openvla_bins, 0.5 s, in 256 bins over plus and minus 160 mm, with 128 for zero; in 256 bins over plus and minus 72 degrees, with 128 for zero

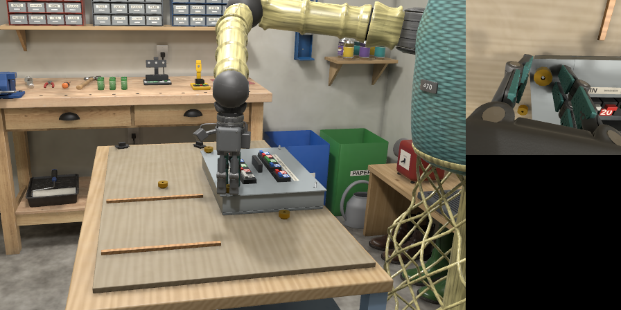R -10 69 1215, -2 95 30, 8 -29 95, 44. Base. Camera 528, 2 -95 -31

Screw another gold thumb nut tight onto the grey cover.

111 101 134 128 110 122 99 128 128 128
